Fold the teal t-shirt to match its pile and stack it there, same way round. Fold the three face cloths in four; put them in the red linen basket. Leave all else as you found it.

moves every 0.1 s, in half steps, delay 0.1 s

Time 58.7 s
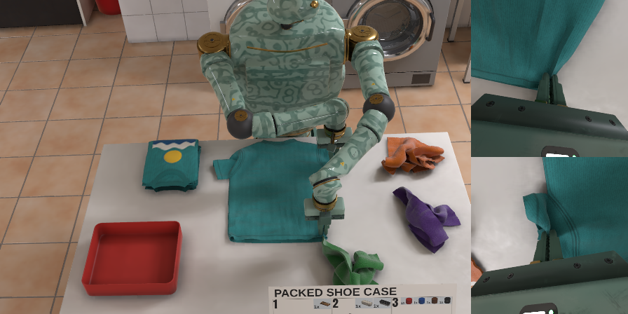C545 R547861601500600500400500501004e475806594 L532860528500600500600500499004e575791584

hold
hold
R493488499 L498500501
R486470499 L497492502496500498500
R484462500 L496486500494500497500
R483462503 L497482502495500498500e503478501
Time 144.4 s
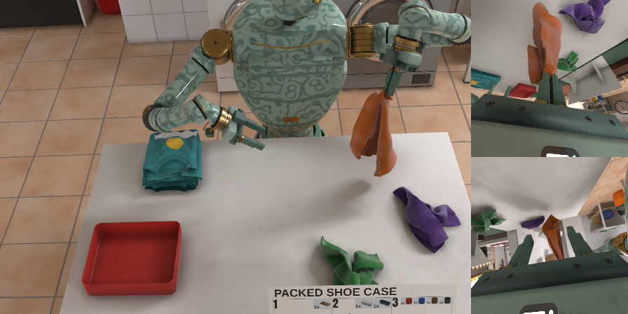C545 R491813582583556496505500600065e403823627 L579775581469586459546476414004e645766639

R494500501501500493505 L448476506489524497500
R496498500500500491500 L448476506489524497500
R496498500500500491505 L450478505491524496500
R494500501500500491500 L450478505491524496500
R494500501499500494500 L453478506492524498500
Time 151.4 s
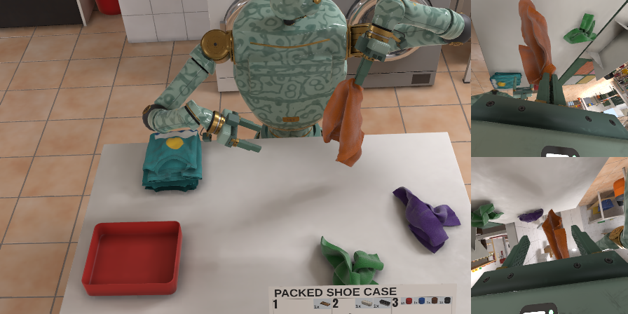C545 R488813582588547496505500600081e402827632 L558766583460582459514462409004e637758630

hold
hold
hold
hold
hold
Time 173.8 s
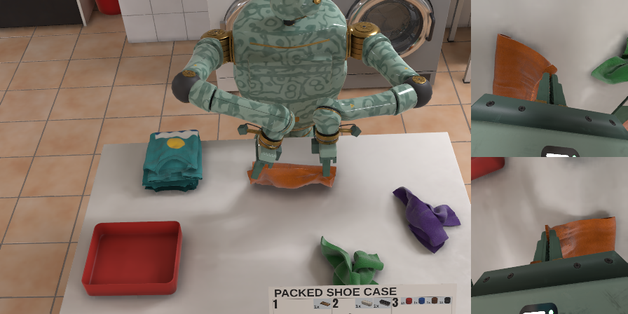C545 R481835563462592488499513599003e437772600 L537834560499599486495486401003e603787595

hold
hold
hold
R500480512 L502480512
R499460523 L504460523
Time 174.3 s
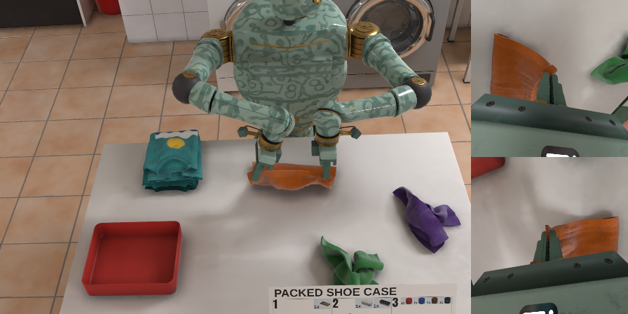C545 R481835563462592488499513599003e437771600 L537834560499599486495486401003e604786596

R499452531 L503452530
R498454529 L504456528502500499500
R499456526 L503456526
R499456526 L504456528
R500454528 L504454528
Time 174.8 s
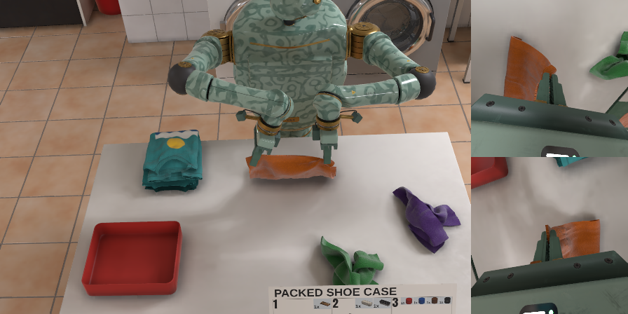C545 R481824569462592488499513599003e435765603 L537823566499599486495486401003e606778597

R500452528 L504454528
R499452531 L503452530
R499450535498498501500 L503450533500500500500
R500448537498498504500 L502448536497500499500
R497448536 L502448536
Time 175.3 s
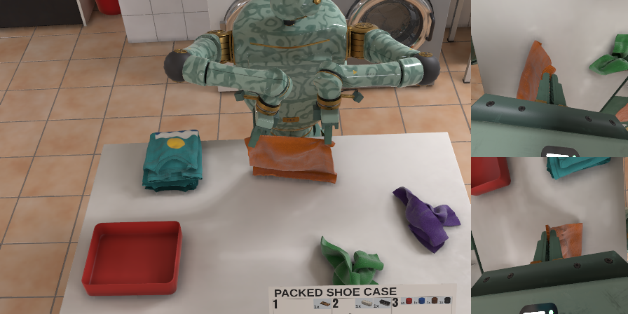C545 R481810578462592486499514599003e433754608 L539809575499599485496485401003e608766601

R499448535499500503500 L504448535
R499448535499498503500 L504450535498502501500
R499448535498498504500 L504450535497502499500
R498450538 L505450536
R498462540 L502462540
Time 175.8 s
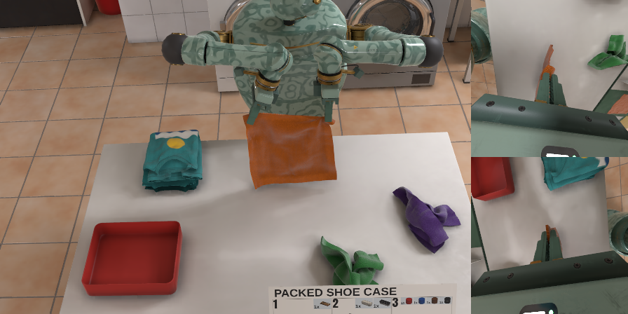C545 R481796587460590485497516599003e432744615 L539795585499599483495483402003e610754607

R500476544 L502474545500500500500e504478516
R501480546 L503480546
R501480546 L503482546
R499480547 L503482546
R498482545 L504482544
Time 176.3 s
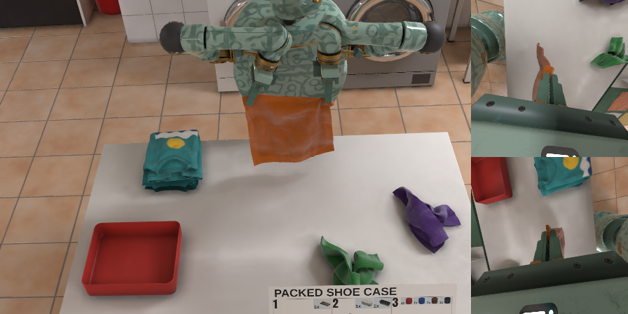C545 R481789598460590484497516599003e431740618 L540789595499598482495482402003e611749611

R500490537 L503488537
R500496528 L502496529
R499500523 L501500522
R499500523 L501500522
R499500523 L502500524e503474526
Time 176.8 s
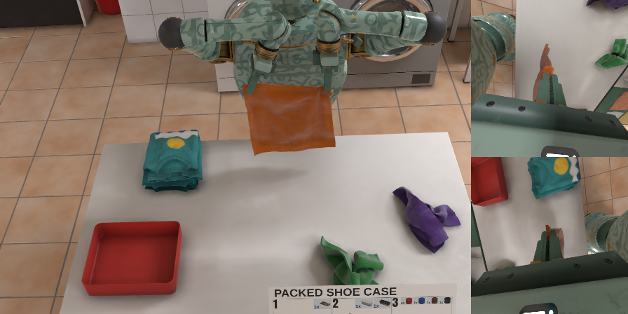C545 R481787607460590485497516599003e431739620 L540786605498598483495483402003e612745615

R499500523 L501500522e505460541
R499500523 L503498521e505460545
R500500521 L503498517498498501500e504466544
R501500513 L503498510e502478529
L502498503
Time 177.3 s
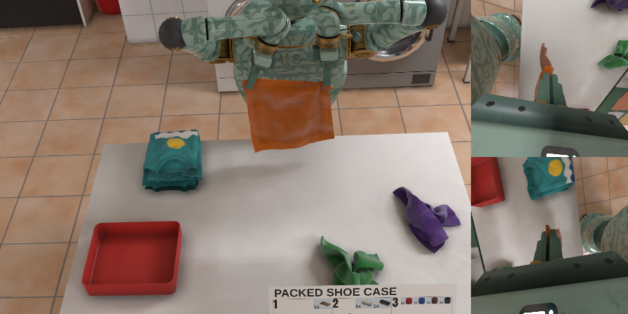C545 R481787613460590485498516599003e431739620 L541786610498598482496482402003e614737625

hold
hold
hold
hold
hold
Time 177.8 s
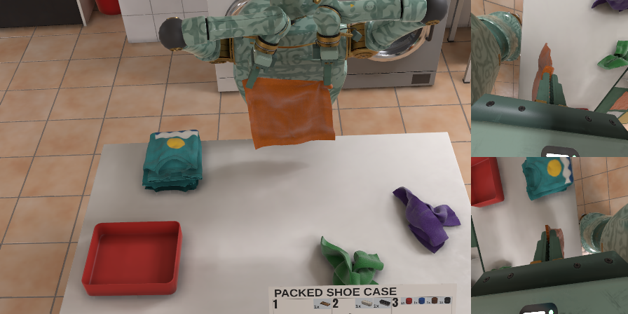C545 R481787614460590485498515599003e431739620 L541786611498598482496482402003e614736626

hold
hold
hold
hold
hold
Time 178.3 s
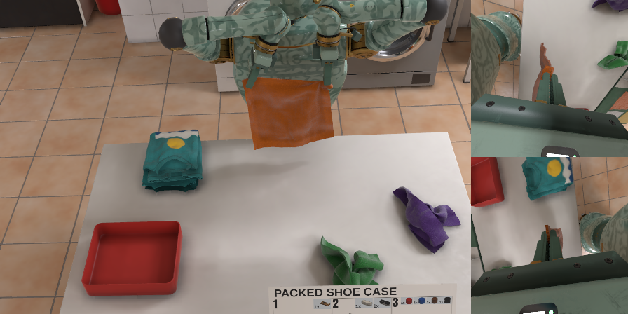C545 R481787614460590485498515599003e431739620 L541786611498598482496482402003e614736626

hold
hold
hold
hold
hold
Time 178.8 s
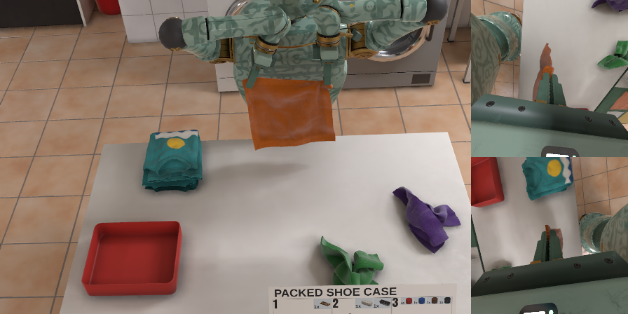C545 R481787614460590485498515599003e431739620 L541786611498598482496482402003e614736626

hold
hold
hold
hold
hold
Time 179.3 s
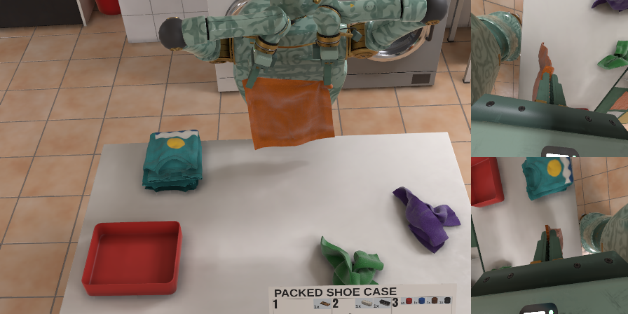C545 R481787614460590485498515599003e431739620 L541786611498598482496482402003e614736626

hold
hold
hold
hold
R500500479 L499504482501502497500e494512481
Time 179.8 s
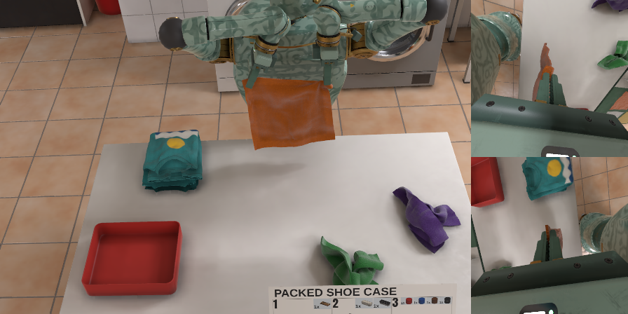C545 R481787614460590485498515599003e431739620 L541786611498598482496482402003e614736626

R497500458 L499504462e492524465
R497500446 L499504450e493526467
R498500448 L498504448
R497500451 L497502451
R497500451 L499502450
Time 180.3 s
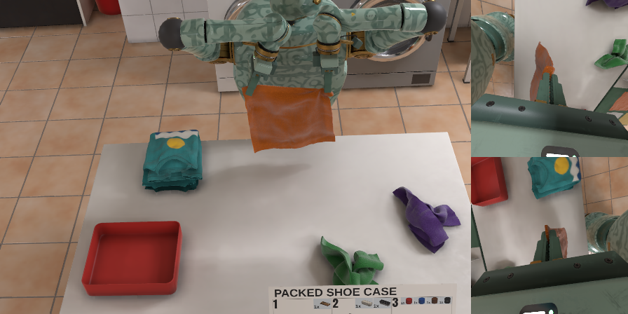C545 R481787604460590486498515599003e431739620 L540787602499599483496483402003e612740620

R498500448 L498502448
R498500448 L498502448
R498500448 L498502448
R498500448 L498502448
R498500448 L498504448
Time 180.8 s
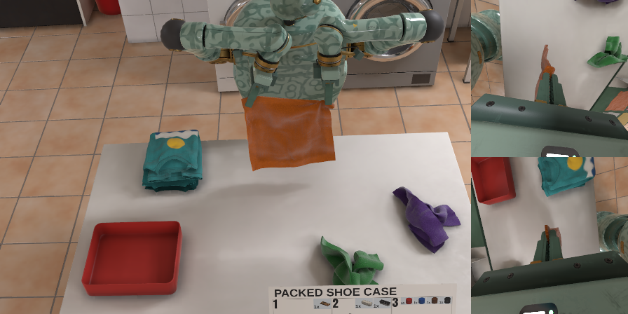C545 R480787591460590485498515599003e433739619 L540787588499598483496483402003e609744615

R498500448 L498504448
R498502448 L499504450
R498504448496498500500 L501506449
R497504449 L498506448497500499500
R497504451 L498506448
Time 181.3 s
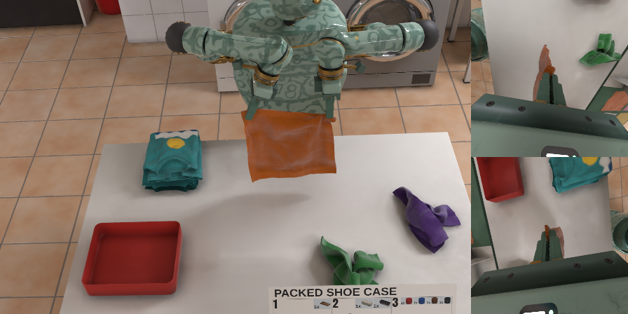C545 R480788576460590484497516599003e437741616 L539789573499599483496483402003e605748608

R499502450 L499506450496502500500
R498502448496498500500 L499506450
R498504448 L499506450
R498504448 L499506450497500499500
R499502450 L499506450496500500500
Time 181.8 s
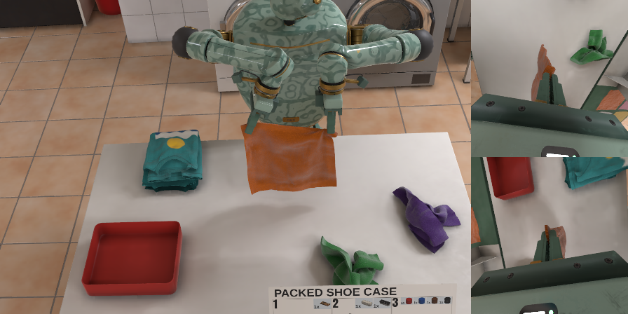C545 R479789563459590483497518598003e441743613 L539790560499598481495481402003e601752605

R498502453497498499500 L500506452496500500500
R499504462496498500500 L499506462
R498506471496498500500 L498504471496500500500
R498504476 L499504478
R499504478 L500504479497500499500
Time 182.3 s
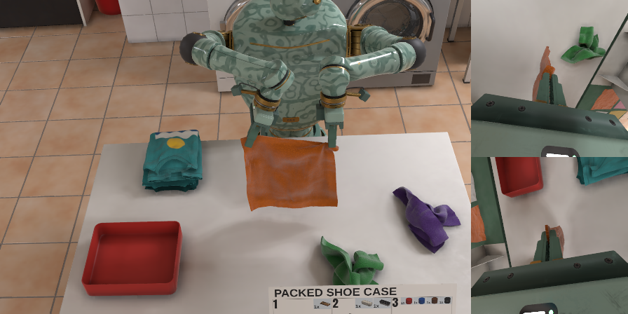C545 R479790552460589481496519598003e446746610 L538792549499598479496479402003e596756601

R499504478496498500500 L499504478497500499500
R499504478 L499504478496500500500
R500504479 L500504479
R499506482498498501500 L501506481497500499500
R499512494496498500500 L499514494496502500500
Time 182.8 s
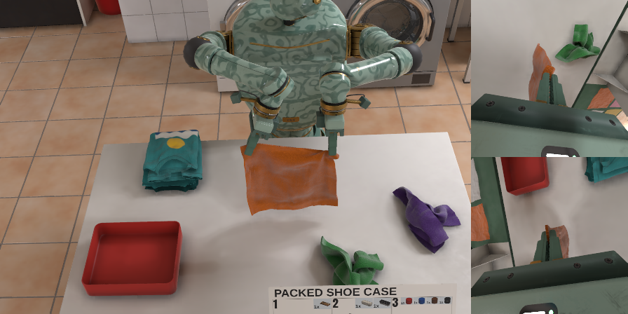C545 R478792546460589479495521598003e449748608 L538794543499597477496477403003e593758599

R498520505496498500500 L499520507493502499500
R501522513496498500500 L501522513
R500522516496498500500 L500522516496500500500
R499522523 L501522522
R502520531 L502522531
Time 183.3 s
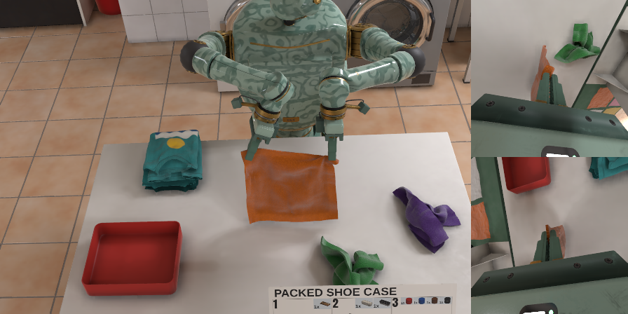C545 R478797546460588475493524597003e445751607 L538799544499596473495473404003e597761599

R502518536 L503520537
R500522537 L503522537502500499500
R499528539 L502528540
R500534544503502501500 L502534545504500500500
R502536547504502500500 L503536546506500499500
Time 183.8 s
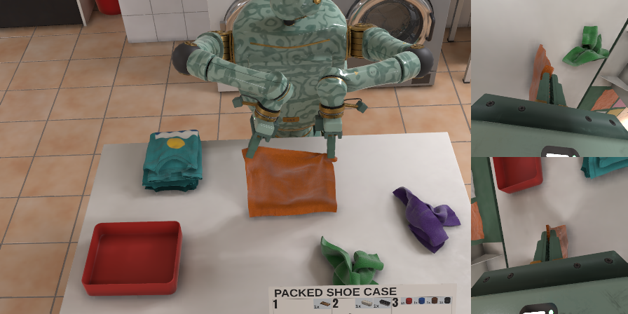C545 R479804556460588474493525597003e439752607 L538806553499596472495472404003e603763600

R502536547504502500500 L503536546506500499500
R500534541505502497500 L501534543504500500500
R500532537505502497500 L501532538504500500500
R499532535503502498500 L502532536506500499500
R501532534503502498500 L502532536506500499500
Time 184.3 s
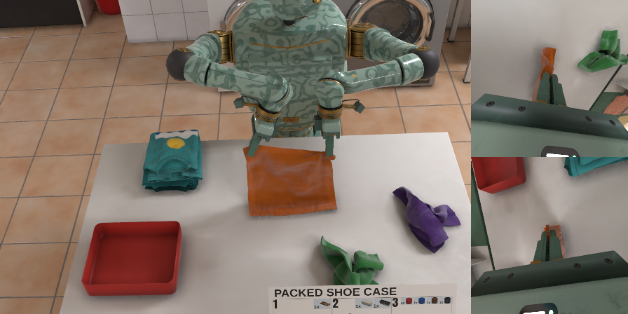C545 R479814567460589479495521598003e434756606 L539816564499597477496477403003e607765601

R502530536505502497500 L502532536504500500500
R500530537505502497500 L504530535504500500500
R499530535505502497500 L502530536504502500500
R501530534 L502530536506502499500
R500530532503500498500 L503530533506500499500
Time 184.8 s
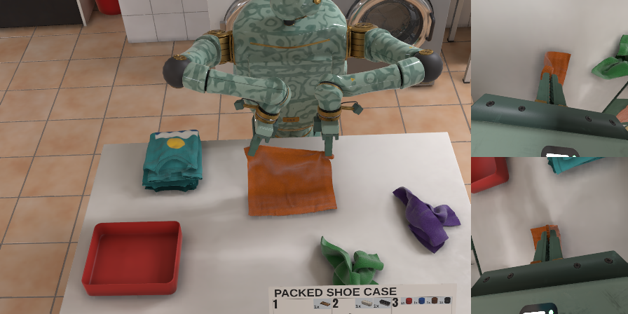C545 R480823577462591483498517598003e431762605 L539824574499598481495481402003e610768601

R500528532505500497500 L503528533
R500526532504502495500 L502526531503500501500
R499526531 L502526531504500500500
R499528531503502498500 L502528531
R501526530 L501526530503500498500
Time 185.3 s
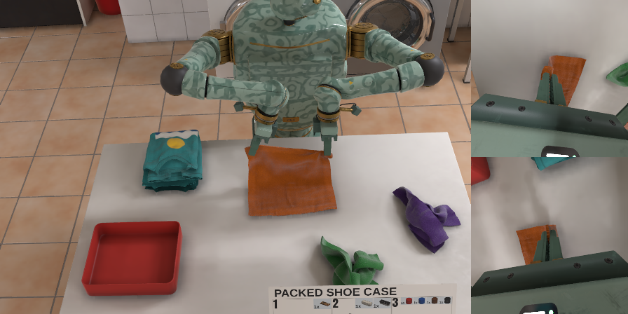C545 R480831585465592486499515599003e429768604 L539832582499599485496485401003e611772601

R501514518502500499500 L502514520
R499504507 L502504508
hold
hold
hold
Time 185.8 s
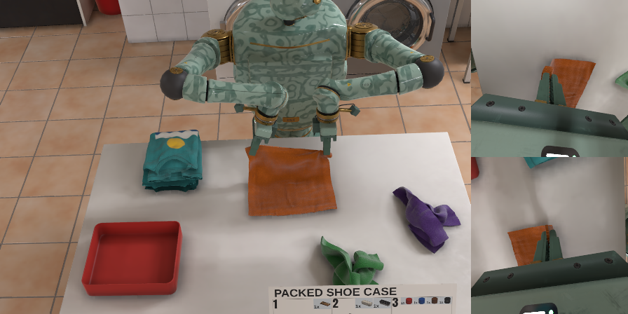C545 R480834589465593487499513599003e428771603 L540836586499599486496486401003e611773601

hold
hold
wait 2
R500502484506500499500 L500500488506498499500
R499504466511500499500 L500502475512496500500
R499506457513500499500 L498502469514494501500
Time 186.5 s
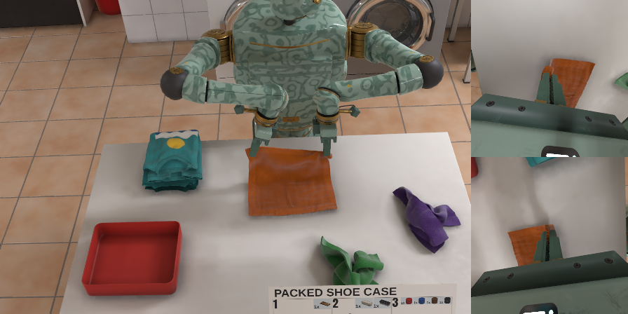C545 R480835585466594491500509600003e429771603 L539836584499600490497490401003e611774600

R500508459513498499500 L498502469513494499500
R500508463513500499500 L499504470513498499500
R499512466513504499500 L499510470516500500500
R502514467516506500500 L501512469516500500500
R502512467516506500500 L500510468516500500500
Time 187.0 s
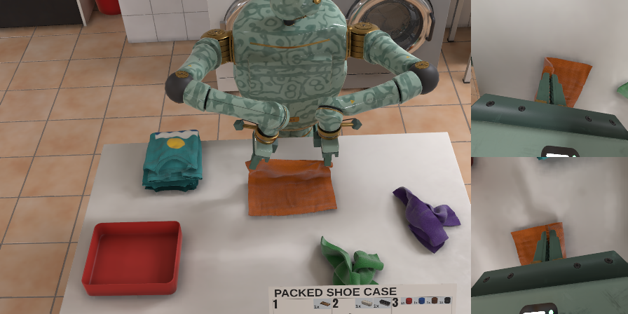C545 R480838576466594503501497600003e432773601 L539838576500600504499504400003e608776598

R502512467516506500500 L501510469516500500500
R500514468514504501500 L499512470516500500500
R501518469513504499500 L500516472513500499500
R500520472512504500500 L500520475513500499500
R500522472512504500500 L500520475512500500500
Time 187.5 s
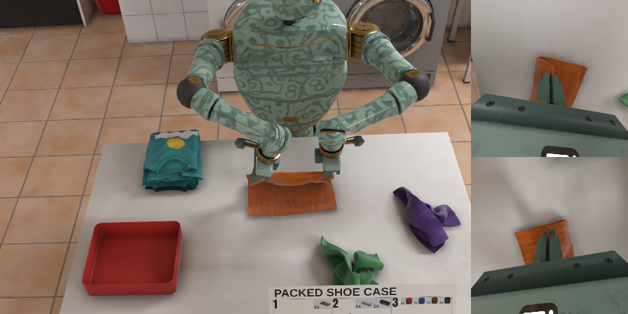C545 R480842567467592519506482598003e440776599 L539842567500598518499518402003e601780595

R501524474512506500500 L501522474512500500500
R501524474512506500500 L500522472512500500500
R500522475512504500500 L500522475513500499500
R502524478509502500500 L500522479512500500500
R501524481506502499500 L500524484507500501500
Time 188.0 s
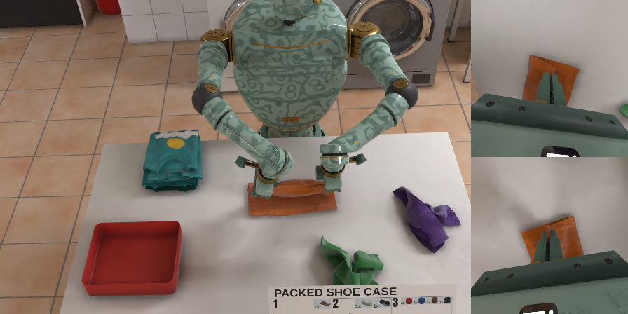C545 R480849559468589531511471595003e453783596 L539849560500595532500532405003e591787592

R499524482506502499500 L500522484504500500500
R499524482505502502500 L500522484504500500500
R500526484505502502500 L498524485507500501500
R500524484504502500500 L499524487507500501500
R500514491504502500500 L500514491
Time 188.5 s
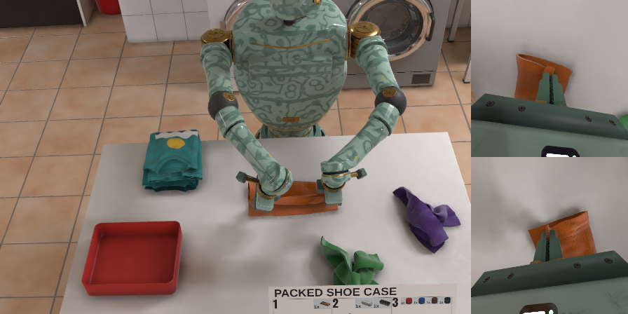C545 R480856554468588536512466593003e462790596 L539855556500593537499537407003e585792591

hold
hold
hold
R498500497495498498510 L501500497495500498510
R499500494487496498515 L501498493488500500514
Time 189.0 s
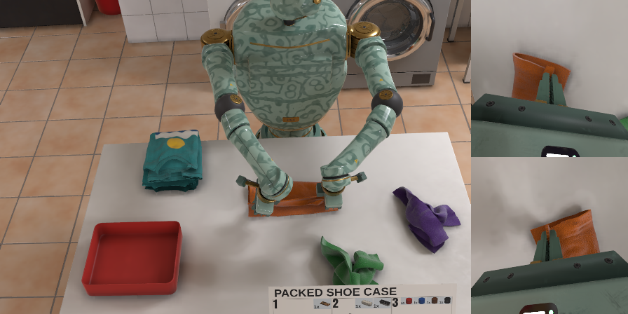C545 R480857553468587537513465593003e466793596 L539857555500593537500537407006e583794591

R499498494487496498500 L501498493487500501500
R501496493487496498509 L501498493487500501509
R500498491486496496500 L502498492486500499500
R500498491486496496509 L501498493486500499509
R500498491487496498500 L501498493487500501500
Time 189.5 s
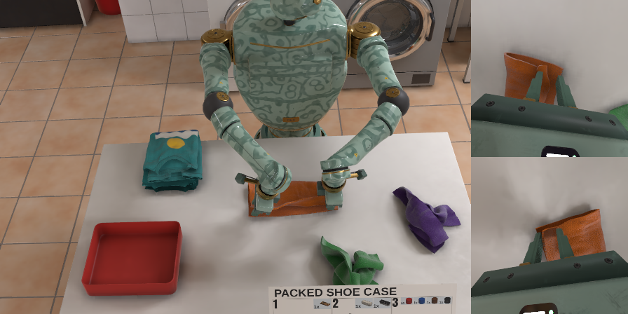C545 R480857551469592525508477597036e458789596 L540857552500597525500525403035e587792591

R501498493487496498500 L502498492487500501500
R500496491489496497500 L501498490488500500500
R500496491491498496500 L500498488491500500500
R500496491493498495500 L500498488491500500500
R501496490493498495500 L500496488493500499500
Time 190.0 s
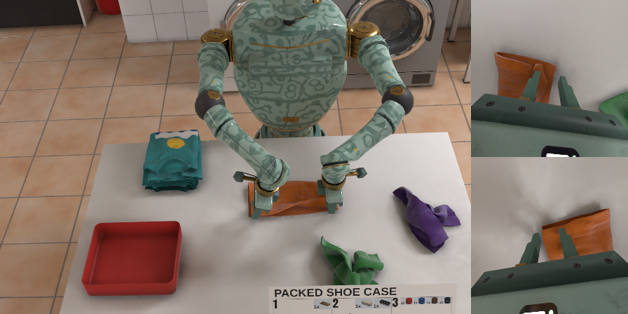C545 R480857548472595514504487599036e451788596 L540856549500599514500514401035e591792592

R501496490493498495500 L499496487493500499500
R500494491493498495500 L500494488491500500500
R500478496491498492500 L501478493491500500500
R500458500490498490500 L500460500488500500500
R498450501489498488500 L499452503488500500500
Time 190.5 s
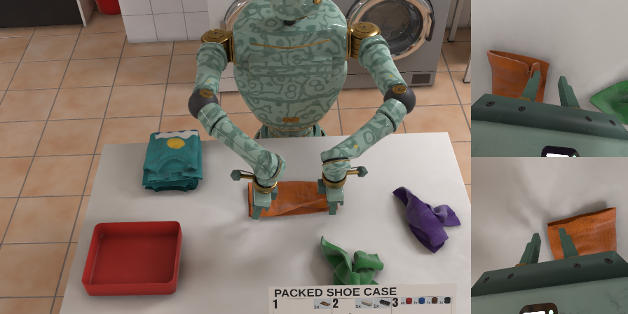C545 R480853546477597506502494600036e447786596 L540853546500600507500507400035e591790592

R498452504489496488500 L500454504488498500500
R495456516494490490500 L504458519493492499500
R493458532500486488503 L509458532500486500503
R490458540502484487500 L510458538502484499500e526458513
R490460540503484489500 L508460539500484500500
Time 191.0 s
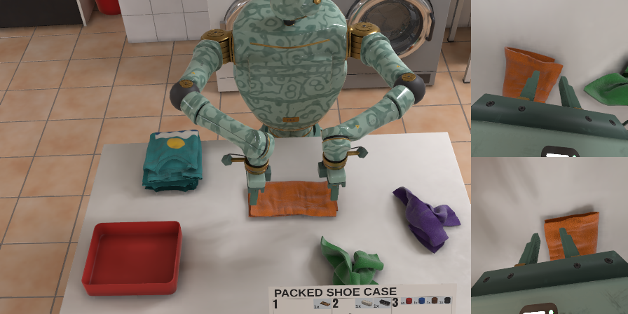C545 R479841550488599499493500600039e434779599 L541841551500600500507500400038e598782594

R489460538503482489500 L507460540500482500500
R489460538503482489500 L509460541502482499500
R490458540503484489500 L509460541502484499500
R491462537501484490500 L507462537502484499500
R495476524501490493500 L506476522
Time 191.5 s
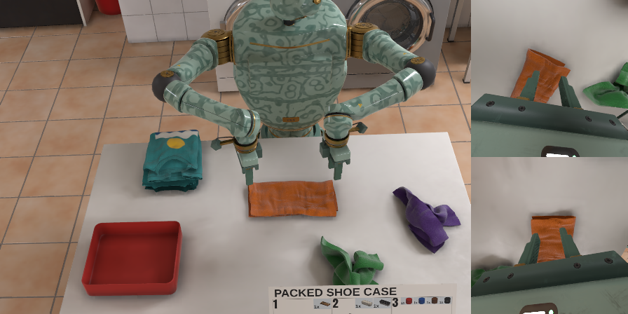C545 R476830561498600500477500597039e421774605 L543830561500600499523499403038e604772598

hold
hold
hold
R497498499500494500500 L496506493500484500503
R495496498500488500503 L491514484500468500500
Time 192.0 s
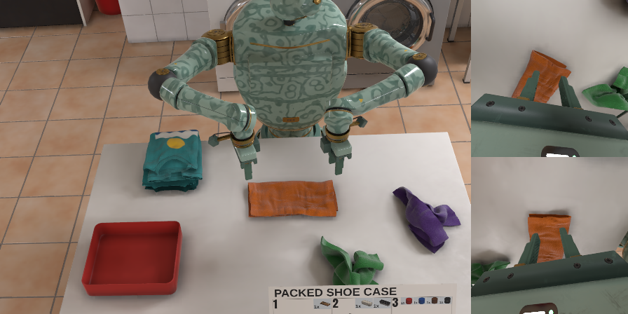C545 R476828562501600500474500597039e418774607 L543829562500600500527500404040e606769599

R495496498500484500500 L491520480500464500500
R495496498500484500500 L491520480500464500500
R495496498500484500500 L491518480500462500500
R495498498500486500500 L491518480498462501500
R497498499500486500500 L491520480498464501500
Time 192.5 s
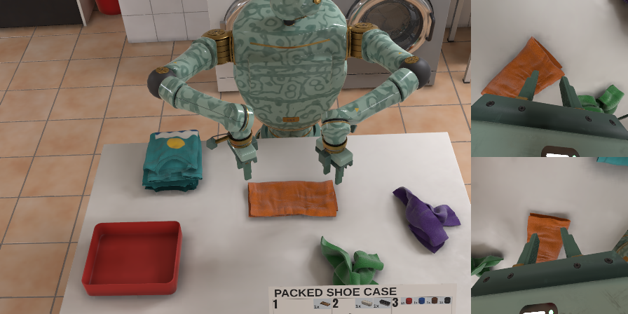C545 R474828562501600500460500592042e418773608 L541834557500600500559500419041e601770597

R497496499500484500500 L491520480500464500500
R495496498500484500500 L491518480500464500500
R495496498498486501503 L491518480500464500503
R495496498498486501500 L491518480500464500500
R495496498500484500500 L491518480498464501500
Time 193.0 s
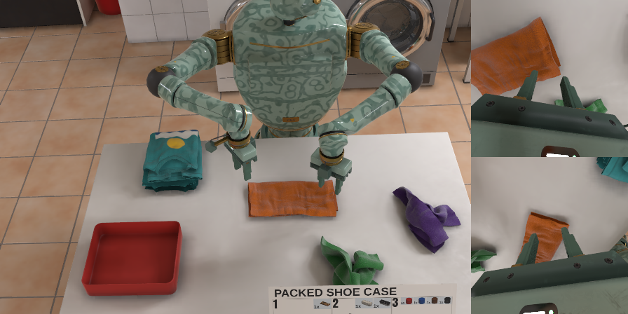C545 R473827561500600500447500585045e418772608 L538840551500600501583500444044e595772595

R495496498500484500500 L491518480498464501500
R495496498500486500500 L492520482500464500500
R496496500500486500500 L492520482500464500500
R496496500500484500500 L491518480500464500500
R496496498500484500500 L491518480498464501500
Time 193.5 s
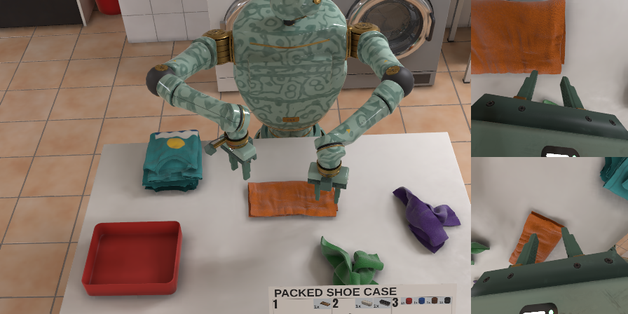C545 R471826560500600500436500576045e417771609 L536845545500600500597500475044e589774593

R496496498500486500500 L492518482497466499500
R499498498500484500500 L496522489499480498500
R499498498500484500500 L498524497500494500500
R500498496500484500500 L500524500
R500498496498482501500 L501524502e497508499
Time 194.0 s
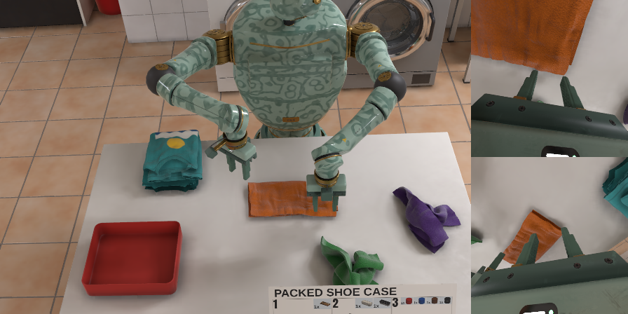C545 R471826559500600501425500566045e417770609 L534852542500600500600500495044e583778592

R500498496498482501500 L501526502
R500498496500484500500 L498526501
R502500495500484500500 L500526500
R502500495500484500500 L501522502
R500498496500484500500 L501512506
